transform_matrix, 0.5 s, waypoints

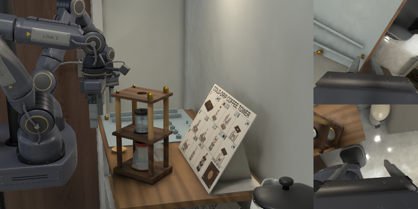R 241 -334 293, 0 0 -100, -20 -98 0, 110. L 334 469 111, 0 -1 -100, -91 -42 1, 35. Base. Camera 172 -1631 712, 18 94 -28, 98 -19 -1
right matrix: 0.979 -0.202 0.000 0.241 -0.202 -0.979 0.003 -0.334 -0.001 -0.003 -1.000 0.293; gripper: 0.110
left matrix: 0.416 -0.909 -0.003 0.334 -0.909 -0.416 -0.007 0.469 0.005 0.006 -1.000 0.111; gripper: 0.035
base: 0.000 0.000 0.000

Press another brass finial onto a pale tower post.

right matrix: 0.979 -0.202 -0.001 0.241 -0.202 -0.979 0.002 -0.334 -0.001 -0.002 -1.000 0.293
left matrix: 0.400 -0.916 -0.003 0.331 -0.916 -0.400 0.001 0.503 -0.002 0.002 -1.000 0.058
